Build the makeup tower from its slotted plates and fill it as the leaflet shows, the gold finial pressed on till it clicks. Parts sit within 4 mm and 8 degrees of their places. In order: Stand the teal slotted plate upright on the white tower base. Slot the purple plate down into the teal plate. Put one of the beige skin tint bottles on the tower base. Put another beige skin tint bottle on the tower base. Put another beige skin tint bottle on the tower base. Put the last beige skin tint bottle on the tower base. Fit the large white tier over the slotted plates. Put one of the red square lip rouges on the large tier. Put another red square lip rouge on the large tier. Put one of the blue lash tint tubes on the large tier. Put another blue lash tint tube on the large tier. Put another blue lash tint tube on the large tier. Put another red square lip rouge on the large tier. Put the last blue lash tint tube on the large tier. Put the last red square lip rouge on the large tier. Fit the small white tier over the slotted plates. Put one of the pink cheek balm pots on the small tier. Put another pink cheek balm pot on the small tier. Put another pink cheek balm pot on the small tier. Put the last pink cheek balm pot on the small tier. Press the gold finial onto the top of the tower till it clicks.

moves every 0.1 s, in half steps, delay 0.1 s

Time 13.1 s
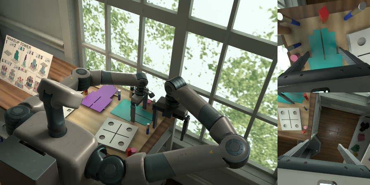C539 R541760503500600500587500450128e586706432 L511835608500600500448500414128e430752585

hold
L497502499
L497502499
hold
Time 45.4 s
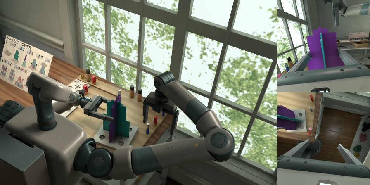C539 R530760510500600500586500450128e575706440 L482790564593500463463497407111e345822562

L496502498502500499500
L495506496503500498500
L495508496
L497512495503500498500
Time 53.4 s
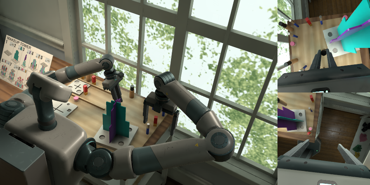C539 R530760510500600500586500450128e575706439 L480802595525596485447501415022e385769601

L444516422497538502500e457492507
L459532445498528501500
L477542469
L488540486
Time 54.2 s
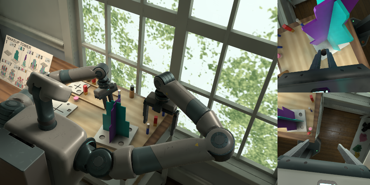C539 R530760510500600500586500450128e575706440 L471810582521596479429500429022e376772601

hold
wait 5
L499500498
L496504498
L496508498
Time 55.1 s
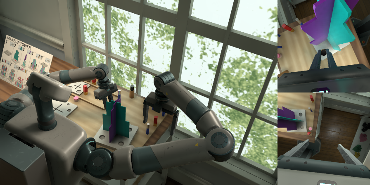C539 R530760510500600500586500450128e575706440 L471811582521596480429500429022e376772601

L496510498
L497510499
L499510498
L499510498
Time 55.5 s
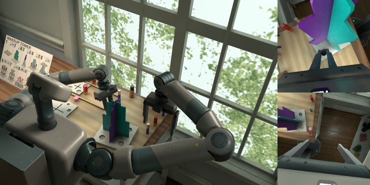C539 R530760510500600500586500450128e575706440 L471813582521596480429500429022e376773601

L499510498
L497508499
hold
L497502499
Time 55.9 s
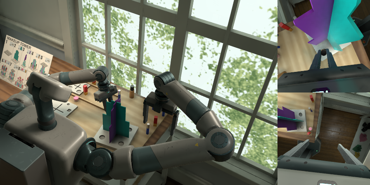C539 R530760510500600500586500450128e575706440 L471814582521596480429500429022e376774600

hold
hold
L497500499500500500521
hold
hold
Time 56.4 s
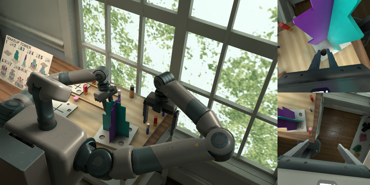C539 R530760510500600500586500450128e575706440 L471815582521596479429500429042e375774600

hold
L496486501
L492466506
L490444518500496500500
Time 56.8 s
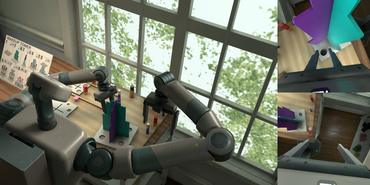C539 R530760510500600500586500450128e575706440 L470814582521596479429500429043e375774600

L495432537500488500500
L506438560500478500500
L522458584500464500500
L536478601500456500500
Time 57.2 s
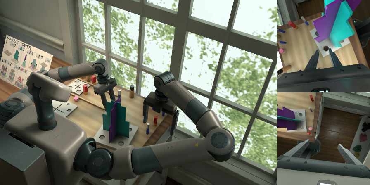C539 R530760510500600500586500450128e575706440 L470805589522596481435500424043e375769602

L544490610499450498500
L546492613500448500500
L546494613502446499500
L546494613502446499500
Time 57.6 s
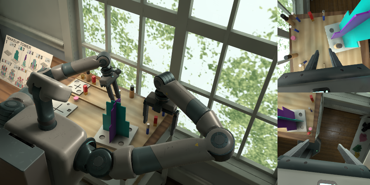C539 R530760510500600500586500450128e575706440 L477803606526596486457499410043e379766603

L546494613502446499500
L544496614502446499500
L544496614503446501500
L544496614503448501500
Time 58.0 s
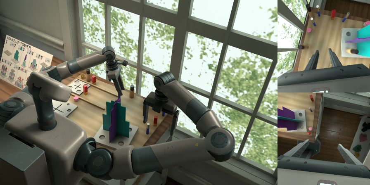C539 R530760510500600500586500450128e575706440 L485802624529596494485498401043e387763603

L544494614503448501500
L543502608503450498500
L542514599503454498500
L536528577503464498500
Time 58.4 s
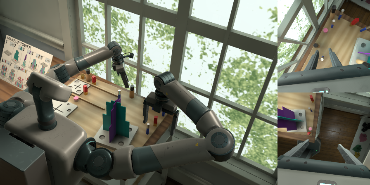C539 R530760510500600500586500450128e575706439 L492802642529596502513499401043e398757601

L529538551503476501500
L518538527
L509526511
L502512503
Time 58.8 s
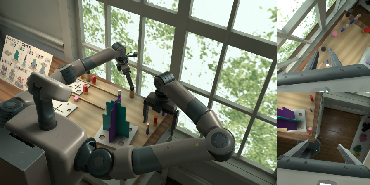C539 R530760510500600500586500450128e575706439 L497808650528596507526499403043e408756598

hold
hold
hold
L503516501
L508534504502500499500
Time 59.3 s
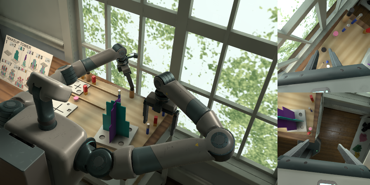C539 R530760510500600500586500450128e575706439 L498809651528596507526500403043e409756598

L512548504
L512548504
L508532502
hold
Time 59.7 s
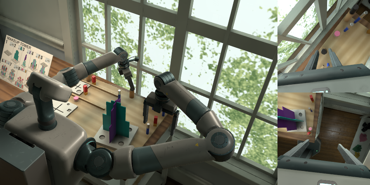C539 R530760510500600500586500450128e575706439 L500816651528596508526500403043e411759596

hold
hold
hold
L496498498500500500472
hold
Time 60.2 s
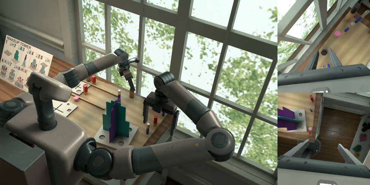C539 R530760510500600500586500450128e575706439 L500817652528596508526500403043e412760595

hold
hold
L493486497e499488503
L488468496
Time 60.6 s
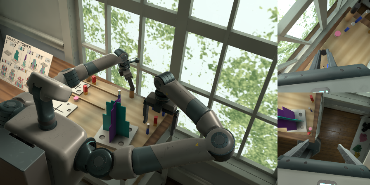C539 R530760510500600500586500450128e575706439 L500817652528596508526501403023e412760595

R497498499 L479442494
L470420491
L468398488499502498500
L468380485499504498500
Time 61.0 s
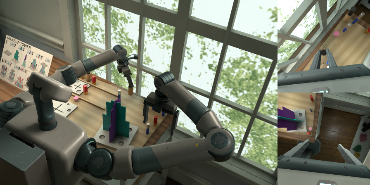C539 R530760510500600500586500450128e575706439 L497809651528596508526501403023e408757598

L463378469499506498500
L442396445500508500500
L418428420500508500500e401504527
L398458404498508501500e380522524
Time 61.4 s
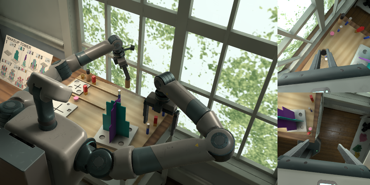C539 R531760510500600500586500450128e575706439 L491791646529595508523501403023e401751601

L390482395498508501500e373528519
L388494389497508502500e380536510
L390500388497508502500e385534504
L390500388496508501500
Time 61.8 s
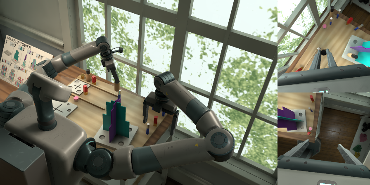C539 R530760510500600500586500450128e575706439 L475788630530595507519501402023e381755605

L388500389497508499500
L388500389498508501500
L388500389498508501500
L388502389497508502500
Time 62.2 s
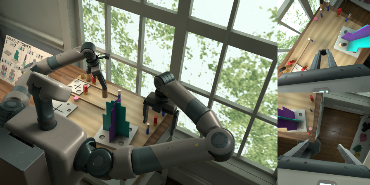C539 R530760510500600500586500450128e575706439 L458788613530595506515501401023e363759604

L393502386497508502500
L400502381497508502500
L423500373498508501500
L457500363498510501500e480486499
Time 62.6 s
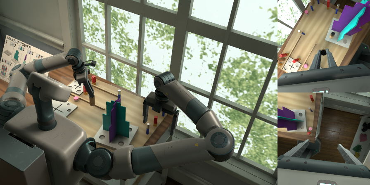C539 R530760510500600500586500450128e575706440 L441788595530595504511501401023e348761602

L504500361498510501500e535474513
L549500367498510501500e589476523
L581502377497508499500e628484523
L601506385497508499500e646476521
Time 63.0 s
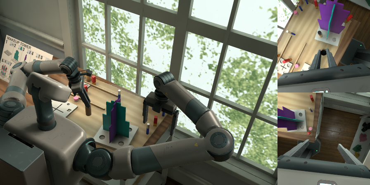C539 R530760510500600500586500450128e575706440 L442788574530595503507501400023e349758603

L600524401497508499500e636488511
L586550417499508498500
L561576440499508498500
L533590464
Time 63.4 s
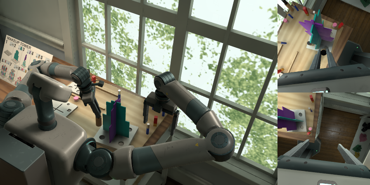C539 R530760510500600500586500450128e575706440 L457793559529596501502500400023e371756605

L513588484
L501572494
L497554499
L496538498
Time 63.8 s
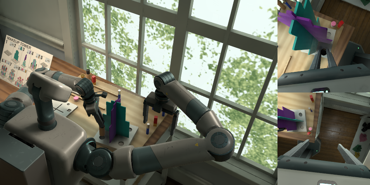C539 R530760510500600500586500450128e575706440 L461806556530595500501500400023e375766603

L497524499
L497512499
hold
hold
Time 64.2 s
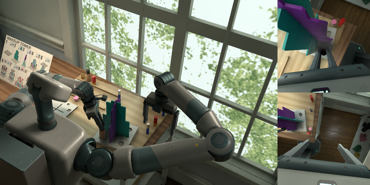C539 R530760510500600500586500450128e575706440 L460810556530595500501500400023e373770602

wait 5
L497500499
L496504501
L494508502
L496510501
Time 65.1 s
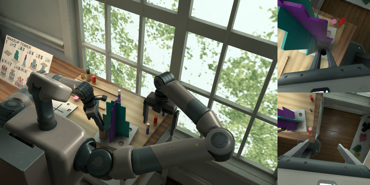C539 R530760510500600500586500450128e575706440 L460811556530595500501500400023e373770602

L496512501
L497512499
L497510499
L497510499
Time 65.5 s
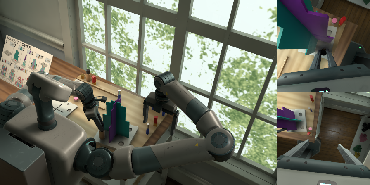C539 R530760510500600500586500450128e575706440 L460813557530595500501500400023e372771602

L497508499
hold
hold
hold
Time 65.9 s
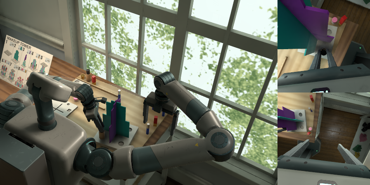C539 R530760510500600500586500450128e575706440 L460814557530595500501500400023e371772601

hold
L499500498500500500521
hold
hold
hold
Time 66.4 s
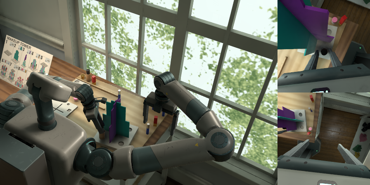C539 R530760510500600500586500450128e575706440 L460815556530595500501500400044e371773601

L497498499
L493482500
L486460500
L480434499
L477414501500498500500
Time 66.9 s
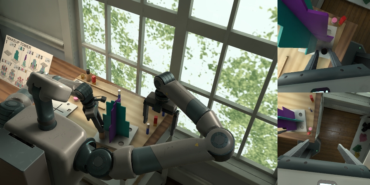C539 R530760510500600500586500450128e575706440 L459811557530595500501500400044e371771602

L475412524501494502500
L473418556501490502500
L468440593500486500500
L463464618498486501500
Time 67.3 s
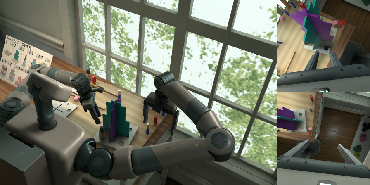C539 R530760510500600500586500450128e575706440 L455798561530595502504501400044e370762604

L460482632498484501500
L460492639500486500500
L460498639500486500500
L458500640502486499500
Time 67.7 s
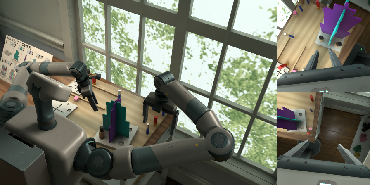C539 R530760510500600500586500450128e575706440 L450795582529596503512499401044e355758604

L458498640502484499500
L458498640503484501500
L458498640503484501500
L461498641503486501500
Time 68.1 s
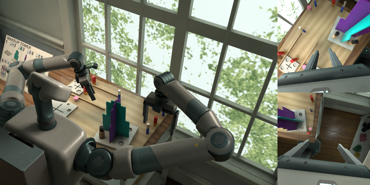C539 R530760510500600500586500450128e575706440 L443795604529596505520499402044e344757602

L461498641502486499500
L460498639502486499500
L460498639502484499500
L460498639503484501500
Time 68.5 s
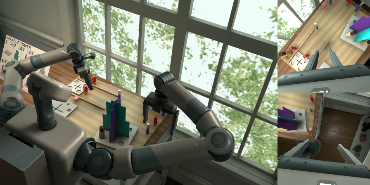C539 R530760510500600500586500450128e575706440 L437795627528596507527499404044e340756601

L460498639503484501500
L460498639503486501500
L460498639501484502500e531482511
L461498641503486501500e543480515
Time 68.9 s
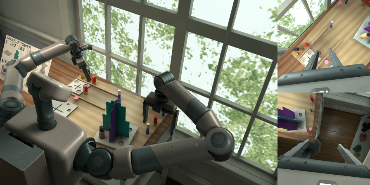C539 R530760510500600500586500450128e575706440 L431795649528596509535499406044e341754602

L463498640503484501500e554476517
L463498640503484501500
L463502637503484501500
L464512634503484501500
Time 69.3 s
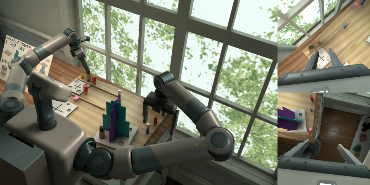C539 R530760510500600500586500450128e575706440 L425795672527596511542499409044e347751604

L474534606503486501500
L487560571503488501500
L501568538
L509564518
